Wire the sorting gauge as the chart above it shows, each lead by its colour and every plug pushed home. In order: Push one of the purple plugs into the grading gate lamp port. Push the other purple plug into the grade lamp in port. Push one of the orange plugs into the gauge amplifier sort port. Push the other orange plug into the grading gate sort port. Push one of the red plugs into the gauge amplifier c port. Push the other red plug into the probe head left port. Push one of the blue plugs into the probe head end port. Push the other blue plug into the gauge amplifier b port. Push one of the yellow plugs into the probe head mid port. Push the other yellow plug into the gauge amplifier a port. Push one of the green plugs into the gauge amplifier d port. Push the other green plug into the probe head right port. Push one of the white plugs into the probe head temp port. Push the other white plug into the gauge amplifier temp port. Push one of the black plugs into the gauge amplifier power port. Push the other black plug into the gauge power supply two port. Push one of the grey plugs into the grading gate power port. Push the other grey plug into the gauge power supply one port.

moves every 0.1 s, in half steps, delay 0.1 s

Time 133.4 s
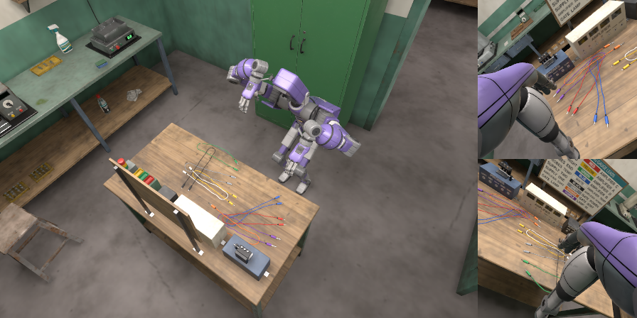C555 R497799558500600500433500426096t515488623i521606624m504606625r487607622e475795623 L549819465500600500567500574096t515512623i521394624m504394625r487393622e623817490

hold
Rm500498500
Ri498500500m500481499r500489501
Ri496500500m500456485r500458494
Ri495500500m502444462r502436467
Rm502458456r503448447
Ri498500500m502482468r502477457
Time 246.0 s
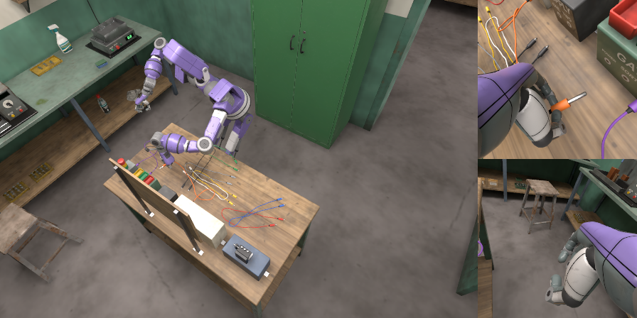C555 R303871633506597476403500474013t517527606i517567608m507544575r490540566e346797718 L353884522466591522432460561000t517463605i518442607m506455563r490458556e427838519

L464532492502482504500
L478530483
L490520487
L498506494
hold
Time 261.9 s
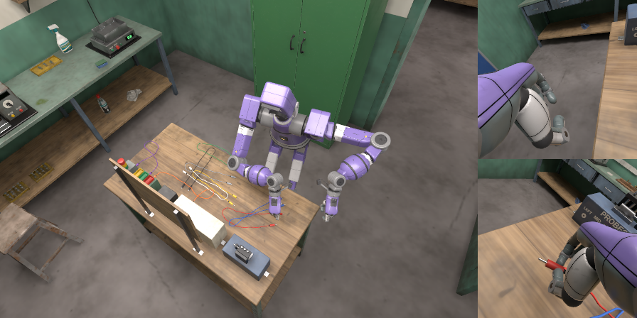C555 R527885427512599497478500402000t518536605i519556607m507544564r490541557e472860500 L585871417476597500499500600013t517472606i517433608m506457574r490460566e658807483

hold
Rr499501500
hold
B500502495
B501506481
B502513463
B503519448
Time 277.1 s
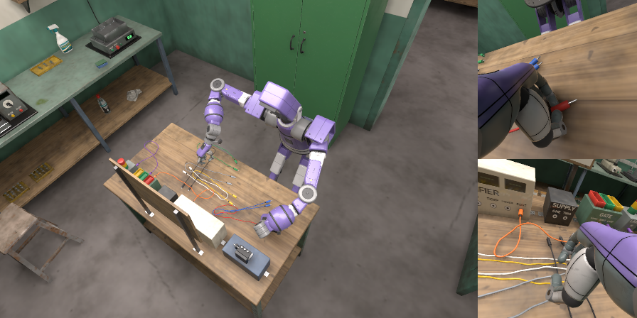C555 R424871512511597478411500454011t517528606i518566608m507544574r490540566e448806607 L516903418512599498488500401000t518464605i519444607m506456572r490460564e563837430

L500486500m500500497r500500497
L497468499m500500497r500500497
L494446501m500500497r500500497
L492436501
L492442501m500500497r500499497
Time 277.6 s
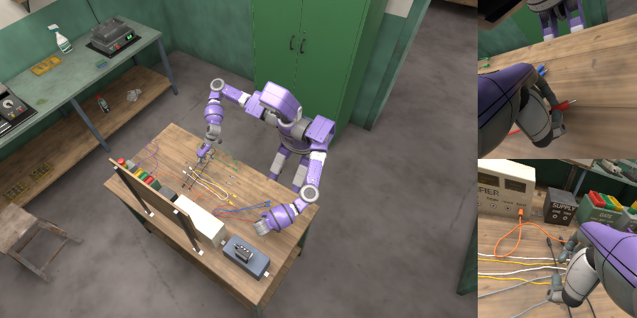C555 R424871512511597478411500454011t517528606i518566608m507544574r490540566e449806607 L515895418512599498488499401000t518464605i519444607m507456567r490460559e564835429

L492460501
L496480502m500500497
Lm500499498r500499499
hold
hold
L499500498500490500500
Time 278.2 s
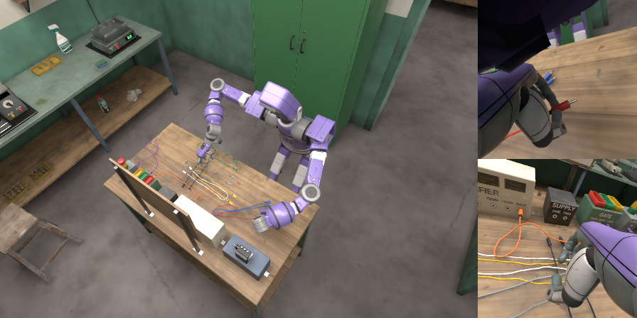C555 R424871512511597478411500454011t517528606i518566608m507544574r490540566e449806607 L514888418512599498488500401000t518464605i519444607m507455563r490458556e565831427

L500500496498480501500
L503500492496472500500e525496492
L504500489496464500500
L502500490498462501500
L502502490498460501500
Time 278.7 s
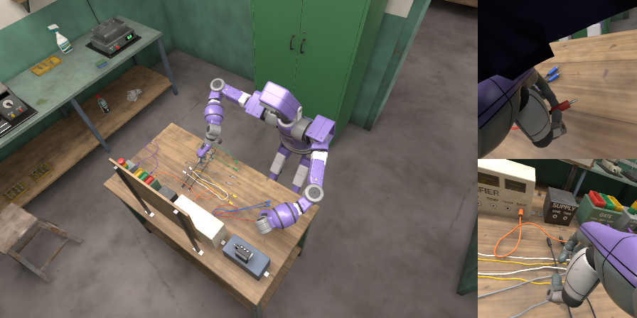C555 R424871512511597478411500454011t517528606i518566608m507544574r490540566e449806607 L514888417513599498508497400000t518464605i519444607m507455563r490458556e569831426

L502500490496462500500
L502500490496462500500
L503500492496462500500
L503500492497462499500
L502500490497462499500e535494496
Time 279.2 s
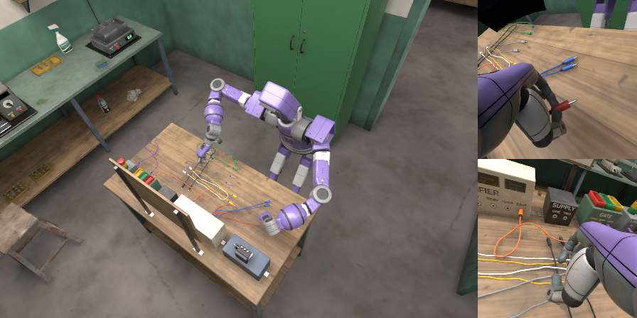C555 R424871512511597478411500454011t517528606i518566608m507544574r490540566e449806607 L515888414514599499543493410000t518464605i519444607m507455563r490458556e579832425

L502500490497462499500
L504500489497462499500
L505500491497462499500
L504500489497462497500
L502500490497462497500
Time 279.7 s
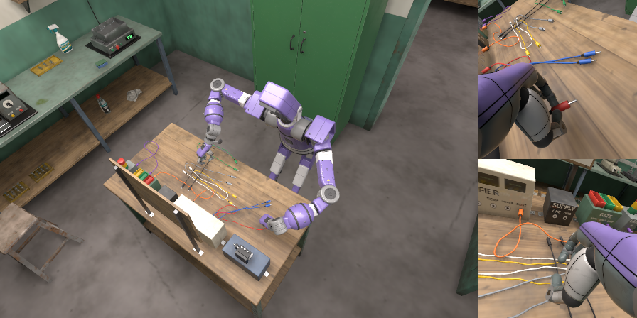C555 R424871512511597478411500454011t517528606i518566608m507544574r490540566e449806607 L516888412515599502571490430000t518464605i519444607m507455563r490458556e588832424

L502500490497462497500
L505500491497462499500
L505500491497462499500
L505500491498462496500
L503500492498464496500i504518487r500499500
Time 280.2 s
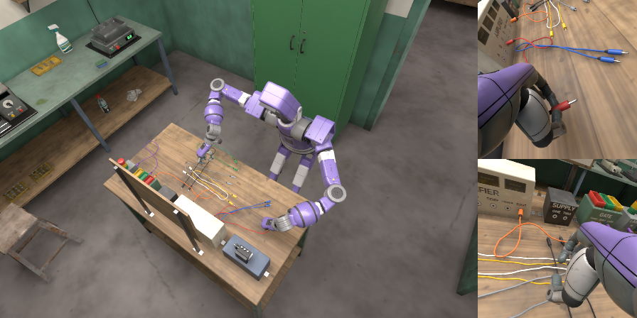C555 R424871512511597478411500454011t517528606i518566608m507544574r490540566e449806607 L517888409517599505591487460000t518464605i519444607m507455563r490458556e596831425

L503500492498462496500e522488501
L505500491498462496500
L504500489498462496500
L504500489498462496500
L502500490501462497500
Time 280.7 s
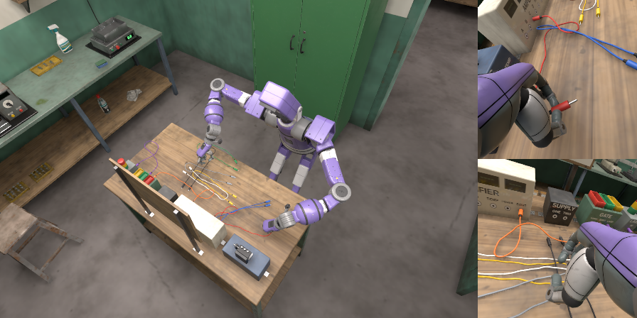C555 R424871512511597478411500454011t517528606i518566608m507544574r490540566e448806607 L518888407518598510598483493000t518464605i519444607m507455563r490457556e601829425

L503500492501462497500
L505500491500462496500
L505500491500462496500
L503500492500462496500
L503500492501462497500
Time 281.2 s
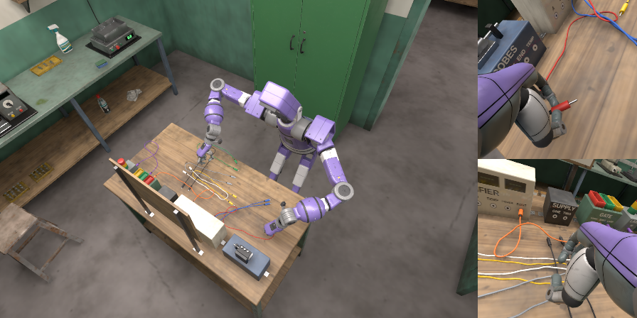C555 R424871512511597478411500454011t517528606i518566608m507544574r490540566e448806607 L519888405517597516594479528000t518464605i519444607m507455563r490457556e604829426

L505500491501462497500
L505500491500462496500e504490498
L503500492500462496500
L503498492503462497500
L506500493503462497500
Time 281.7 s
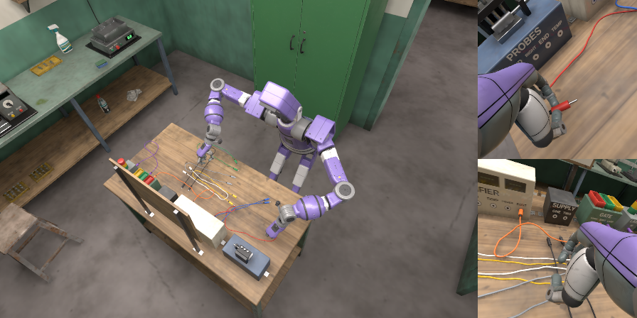C555 R424871512511597478411500454011t517528606i518566608m507544574r490540566e448806607 L520888403513597522577476559000t518464605i519444607m507455563r490457556e605827426

L505500491501462497500
L503500492503462497500
L503500492503462497500
L503500492503462497500
L504500494504462498500
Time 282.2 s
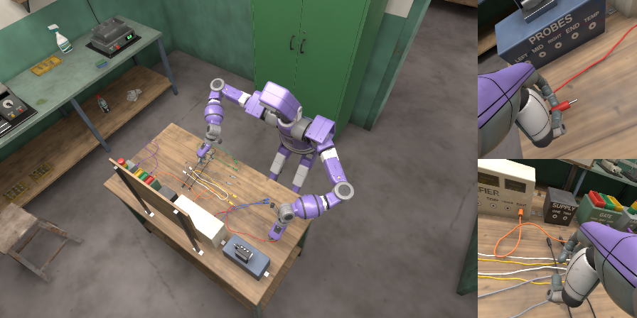C555 R424871512511597478411500454011t517528606i518566608m507544574r490540566e448806607 L521888401506596529551472581000t518464605i519444607m507455563r490457556e604828425

L504500494504462498500
L504500494504462498500
L505500491504462498500
L505500491504462498500
L503500492504462498500e488496497
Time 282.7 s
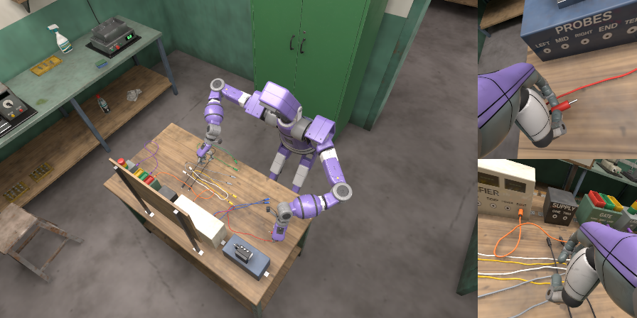C555 R424871512511597478411500454011t517528606i518566608m507544574r490540566e448806607 L522888399497595533520469593000t518464605i519444607m507455563r490457556e602829425

L503500492504462498500
L503500492504462498500
L504500494504462498500
L504500494502462499500
L504502494503462501500
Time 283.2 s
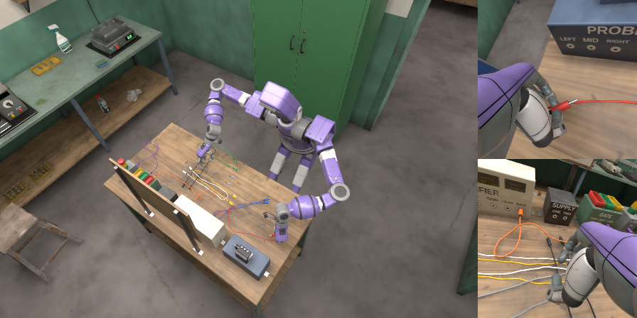C555 R424871512511597478411500454011t517528606i518566608m507544574r490540566e448806607 L522888397486593533486465593000t518464605i519444607m507455563r490457556e599829425

L503502492504462500500
L503500492504462500500t503483491i504518486
L503498492503462501500
L504500494503462501500e493498499
L502500495503462503500
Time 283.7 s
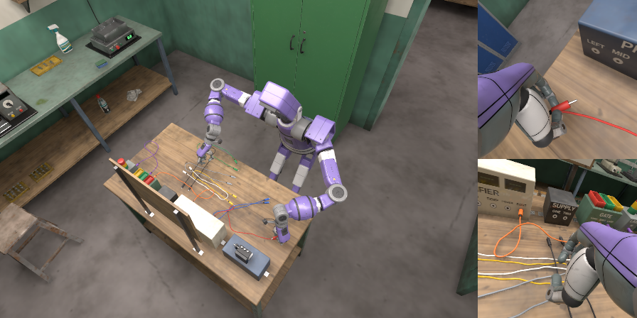C555 R424871512511597478411500454011t517528606i518566608m507544574r490540566e448806607 L523888395474592529455462581000t518464605i519444607m507455563r490457556e596831425

L503500492503462503500
L503502492503464501500
L497504488503462501500
L492508482503464503500
L484512474501478502500
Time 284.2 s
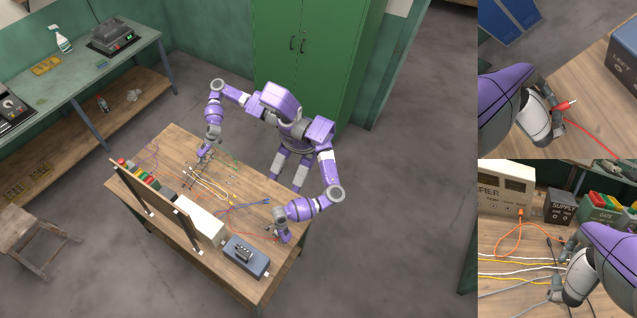C555 R424871512511597478411500454011t517528606i518566608m507544574r490540566e448806607 L523888393463591520431459559000t518464605i519444607m507455563r490457556e593832425

L481516471500490500500
L486510482
L495504493
hold
hold
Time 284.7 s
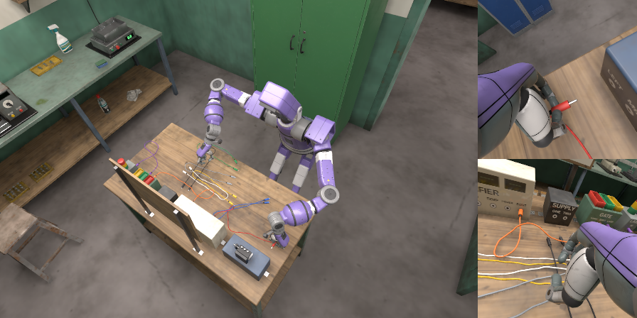C555 R424871512511597478411500454011t517528606i518566608m507544574r490540566e448806607 L519891387461591517425458551000t518464605i519444607m507455563r490457556e587833425

L493502490
L484506478499500503500
L477510471497500503500
L472512466
L474510465
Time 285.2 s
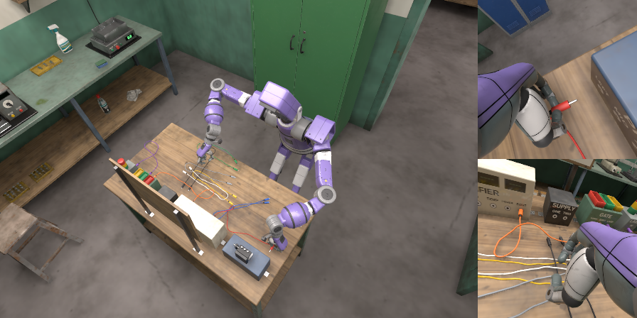C555 R424871512511597478411500454011t517528606i518566608m507544574r490540566e448806607 L516892383460590516425457551000t518464605i519444607m507455563r490457556e583833425

L478506468498500501500
L483504477
L487500484
L491500489
L494500492498498501500
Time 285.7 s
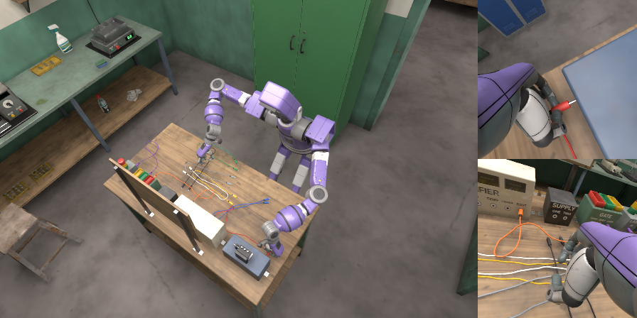C555 R424871512511597478411500454011t517528606i518566608m507544574r490540566e448806607 L511893376459590516426457552000t518464605i519444607m507455563r490457556e573833426

hold
hold
hold
L495500493
L491500489
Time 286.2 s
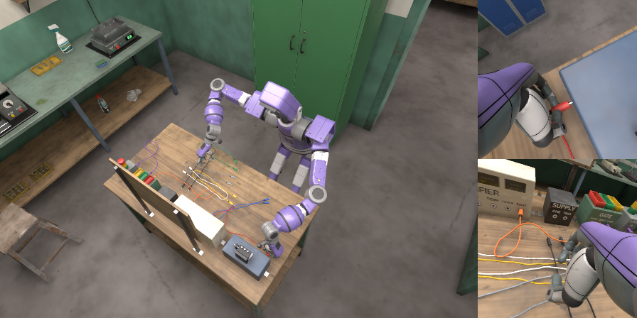C555 R424871512511597478411500454011t517528606i518566608m507544574r490540566e448806607 L510894375459590515425458551000t518464605i519444607m507455563r490457556e572833426

L489498490
L491498493
L491498493
L490498491
L489498490
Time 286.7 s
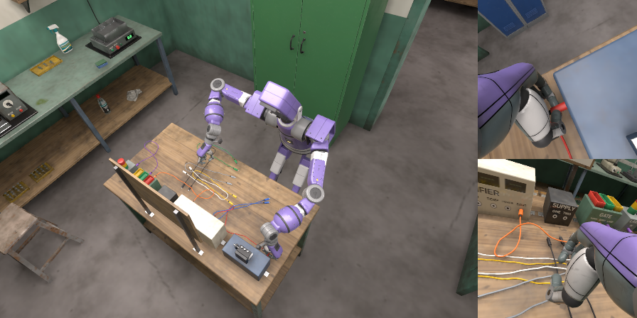C555 R424871512511597478411500454011t517528606i518566608m507544574r490540566e448806607 L509894374459590515425458551000t517464605i519444607m507455563r490457556e569832427

L486496488
hold
hold
hold
hold
R504506494500490500500 L495498498t502491496i502510493
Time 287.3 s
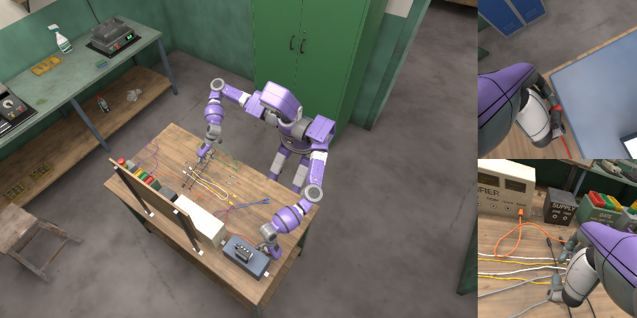C555 R424871512511597478411500454011t517528606i518566608m507544574r490540566e448806607 L508894373459590515425458551000t517463605i519444607m507455563r490457556e567832427

R510512489503480501500 L497498499t500501500i500501500
R518518486503472501500 L499500498i500499500
R523518482503466503500 L500500500t500502500i500499500
R525520483503462503500 Lt500502501i500499499
R523518483503462503500 L500498500t500503500i500498499e501492497
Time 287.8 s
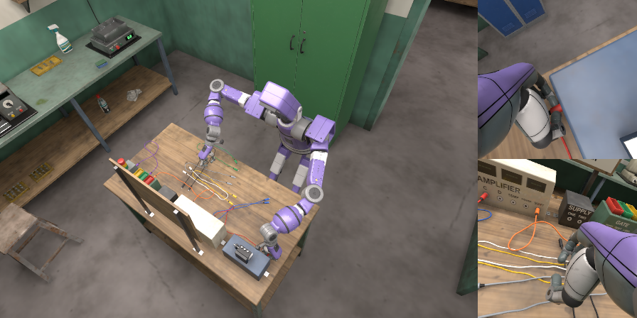C555 R428874509513598483422500438011t517528606i518566608m507544574r490540566e447807606 L508894373459590514425458551002t516465605i518441608m507455563r490457556e568832427

R523518482503462501500 L507488501t500508502i499493500m500501504r500501504
R524518481501462502500 L517476504t501506501i499492500m500502507r500502506
R525520483502462504500 L533464516t501503500i499495500m500502508r500503507
R525518483502464504500 L546456530i500499500m500500506r500501505
R525518483502464504500 L558452545500504500500m500499504r500501504
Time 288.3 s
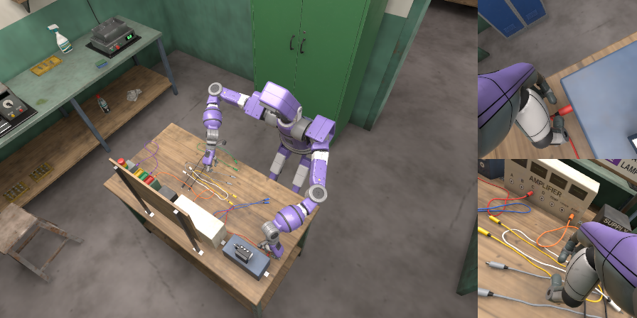C555 R434879505516598490448500414011t517528606i518566608m507544574r490540566e445810603 L512889375459590514425458552012t517472607i517434608m507457569r490459562e574830425

R525518483502462504500 L560454555499510498500
R525518483502462504500 L551460543495522493500m500500502
R525518483502462504500 L539468525492530492500r500500501e554478499
R524520481502462504500 L526476510491534493500
R523520482500464504500 L519480503489536494500
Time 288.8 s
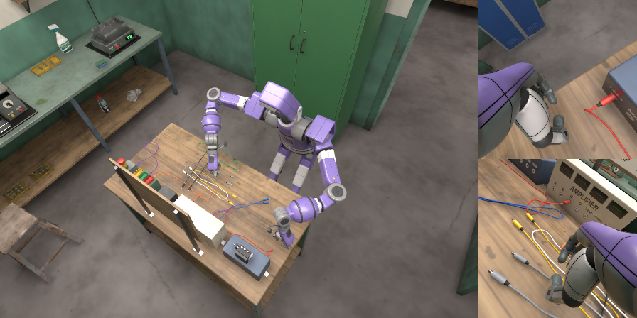C555 R441884500515599497481500402011t517528606i518566608m507544574r490540566e442816597 L526878385464592515432463563011t517472606i518434608m507457574r490460566e595827424

R520516487499470503500 L516482502489536494500
R518512490501476502500 L518480501487536495500
R510506493501486502500 L523482503486534497500
L528486510486534497500
L537490519488534498500
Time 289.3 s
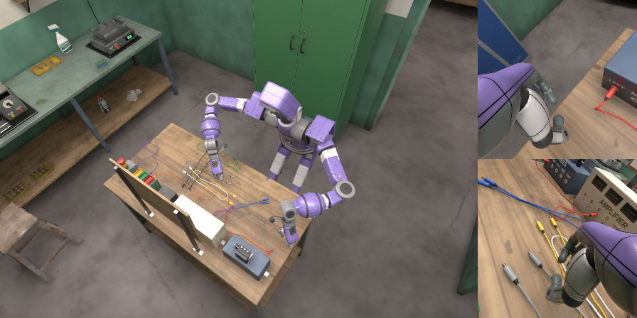C555 R446888497512599501506500400011t517528606i518566608m507544574r490540566e440821592 L531873386473595514455475586011t517472606i518434608m507457574r490460566e605824425

L546492526487534499500
L555496531487536501500
L561500537488536503500
L568500541488536503500
L563500540488534503500
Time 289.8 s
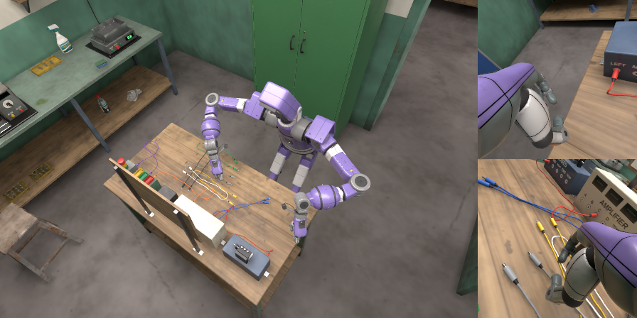C555 R446888497512599501506500400011t517528606i518566608m507544574r490540566e440821592 L544871393478597510486487598011t517472606i518434608m507457574r490460566e625820432

L562500539486534504500
L562502539489534505500
L554500535492528506500
L542500528493522505500
L522500515496512502500
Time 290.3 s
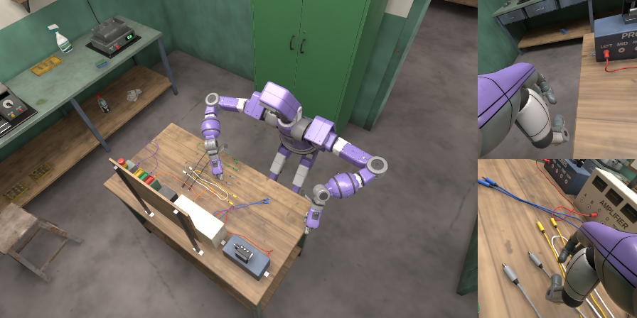C555 R446888497512599501506500400011t517528606i518566608m507544574r490540566e440821592 L561871403477597505516498599011t517472606i518434608m507457574r490460566e646809450

hold
hold
hold
hold
B500503502
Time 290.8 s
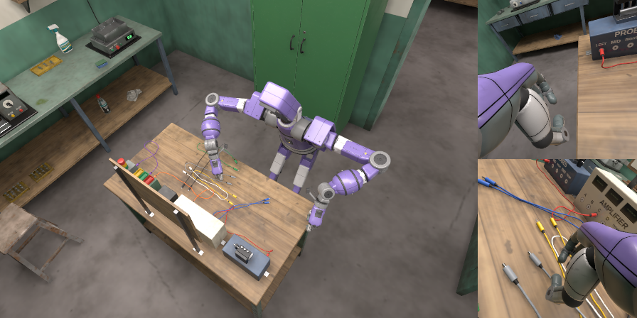C555 R446888497512599501506500400011t517528606i518566608m507544574r490540566e440821592 L563871405476597505522500598011t517472606i518434608m507457574r490460566e649807453

B499508506
B498514511
B496520515
B496525518
B495529520
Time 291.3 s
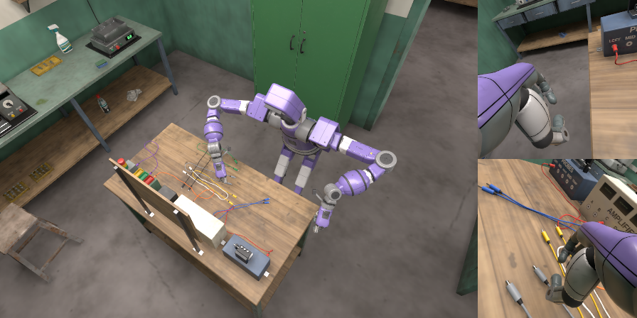C555 R454888490512599501509500400011t517528606i518566608m507544574r490540566e443821586 L574871402476597504518500598011t517472606i518434608m507457574r490460566e656807453

B495532523
B494535525
B494536526
B494536526
B494536526
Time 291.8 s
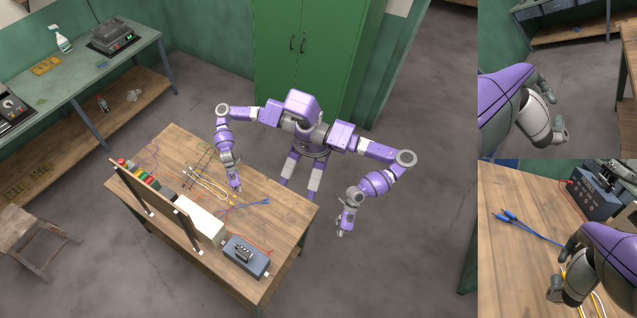C555 R475888473512599502518500402011t517528606i518566608m507544574r490540566e456821568 L603871396476597502509500600011t517472606i518434608m507457574r490460566e679807454

R500500500 L500500500 B494534525
B495530522
B495527520
B496522516
B497518513
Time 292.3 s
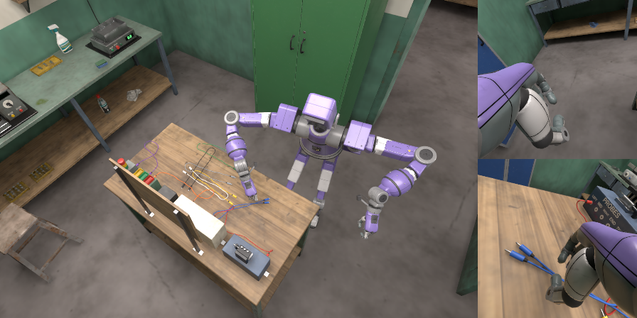C555 R496888458512599503526500404011t517528606i518566608m507544574r490540566e469821551 L630871392476597500501500600011t517472606i518434608m507457574r490460566e702807457

B499512509
B499507505
hold
hold
hold
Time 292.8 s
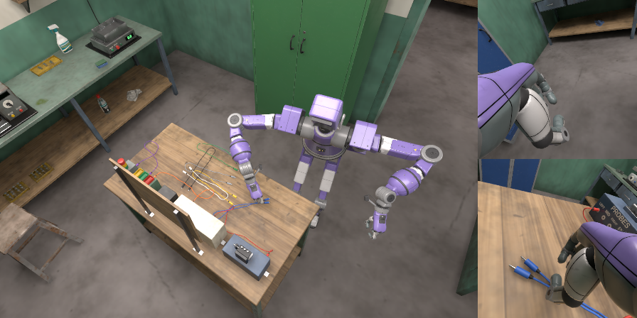C555 R502888455512599504528500404011t517528606i518566608m507544574r490540566e474821546 L638871392476597500499500600011t517472606i518434608m507457574r490460566e710807459

hold
hold
hold
Rt500499500
Rt499494500i499506500
Rt498490501i498512500
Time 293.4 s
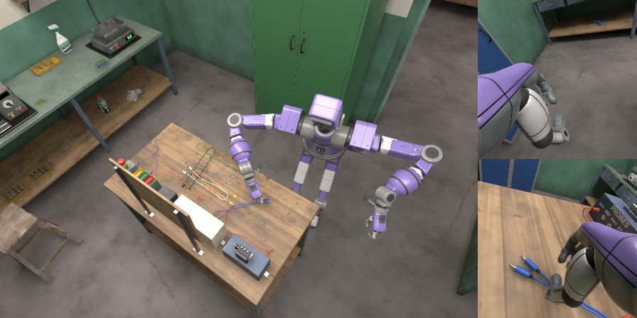C555 R502888455512599503528500404012t517528606i518566608m507544574r490540566e474821546 L637871392476597500499500600011t517472606i518434608m507457574r490460566e710807459

Rt498487506i498516506
Rt498484513i499516513
Ri499510511
Rt498492507i500505506
Rt500498502
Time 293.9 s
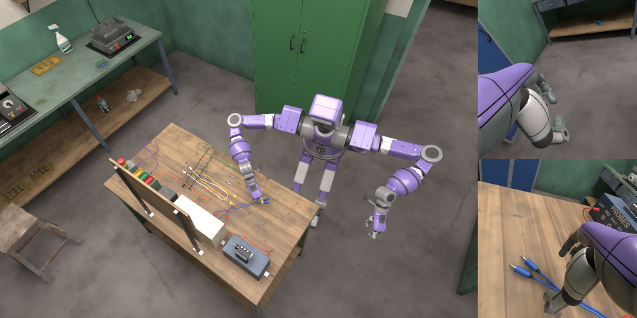C555 R502888455512599503528500404042t514508619i515587620m507544575r490540566e474821546 L637871392476597500499500600011t517472606i518434608m507457574r490460566e710807459

Rt501499501
hold
hold
R509502507503500501500
R523504518508500503500
R539506531512502503500
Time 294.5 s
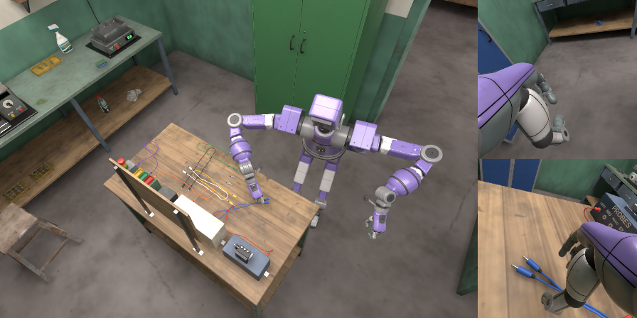C555 R503888456511599505528502404044t515507620i515588621m507544575r490540566e474821546 L637871392476597500499500600011t517472606i518434608m507457574r490460566e710807459

R552508541518502506500
R558512543519502505500
R552518541518502506500
R539526531514502503500
R519530514
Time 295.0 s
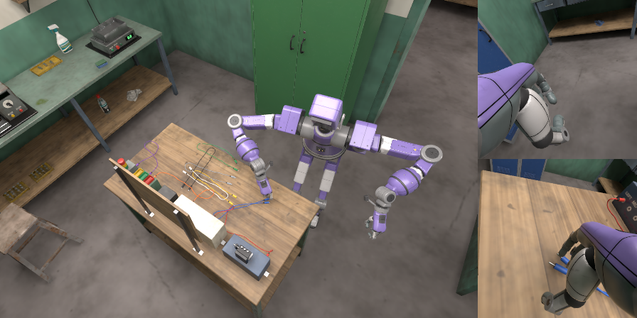C555 R517892467507598520526517405044t515506620i515588621m507544575r490540566e474822546 L637871392476597500499500600011t517472606i518434608m507457574r490460566e710807459

R506528504
R500522500
R497514499
R496506500
R488502498
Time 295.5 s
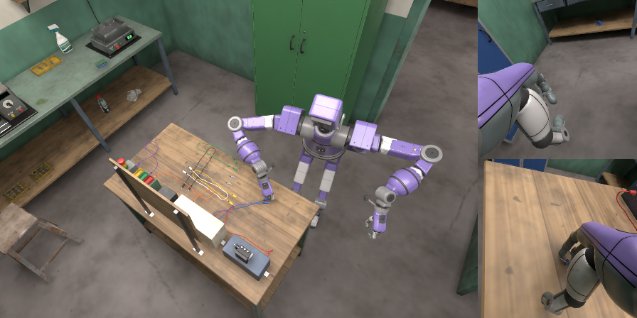C555 R518897468507597521526519405044t515506620i515588621m507544575r490540566e475825544 L637871392476597500499500600011t517472606i518434608m507457574r490460566e710807459

R479500496
R473500494
R474500496
R475500498
R476500499i499499500
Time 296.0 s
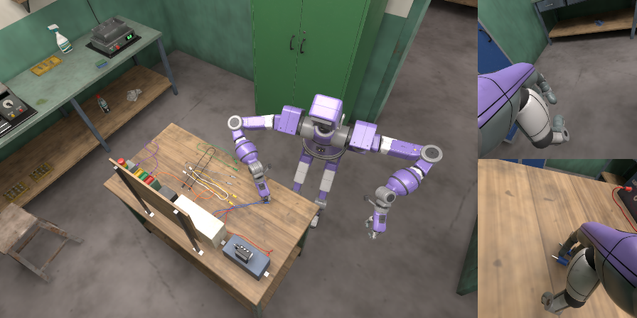C555 R512898467507597521526519405044t515506620i515588621m507544575r490540566e475824545 L637871392476597500499500600011t517472606i518434608m507457574r490460566e710807459

R481500506
R488500518
R490500528
R493500529
R494500522i501500500
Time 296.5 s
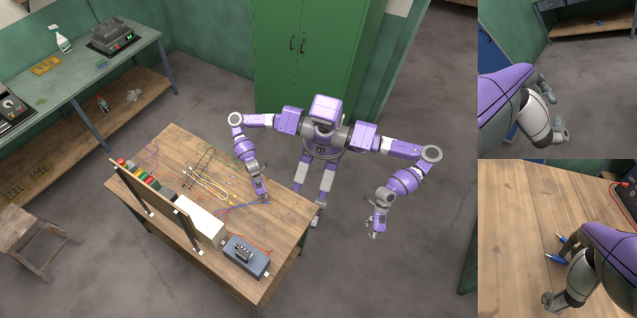C555 R508897471507598521526519405044t515506620i514587621m507544575r490540566e475821549 L637871392476597500499500600011t517472606i518434608m507457574r490460566e710807459

hold
R501490502
R500476500
R500474500
R500488500
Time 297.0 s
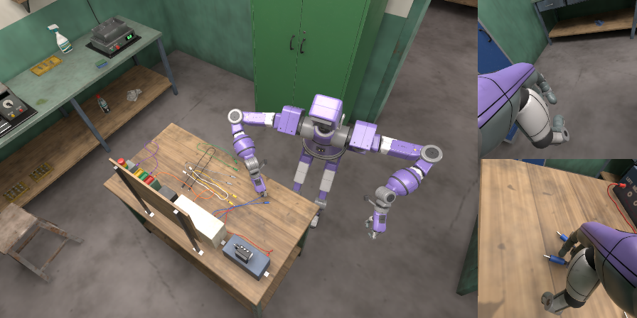C555 R507894473507598521526519405044t515506620i515587621m507544575r490540566e475817552 L637871392476597500499500600011t517472606i518434608m507457574r490460566e710807459

hold
hold
Ri500500499
Rt500505494i500494491
Rt501512486i501489487
Rt501511487i501489489
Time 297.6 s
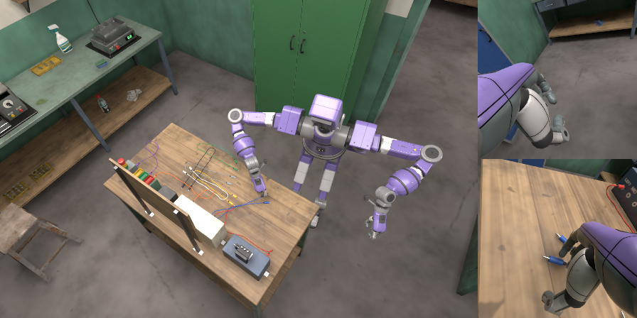C555 R507893473507597521526519405038t515510617i515582616m507544575r490540566e475817552 L637871392476597500499500600011t517472606i518434608m507457574r490460566e710807459

Rt501509492i501490495
Rt501508498
Rt501510500i501495500
Ri501495500
Rt499497499i500497499m500500499
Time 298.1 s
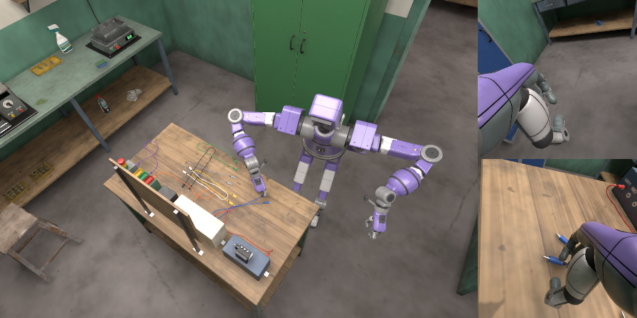C555 R507894473507597521526519405016t517526607i517569608m507544575r490540566e475817552 L637871392476597500499500600011t517472606i518434608m507457574r490460566e710807459

Rt500503497i501490496m500500497r500501498
Rt500499500i500499500m499500500r500500501
Rt501502500i500500501m500500501r500500501
Rt501500500i500500501r500500501
R493496494497500499500t501508497i501492497m500500498r500501498
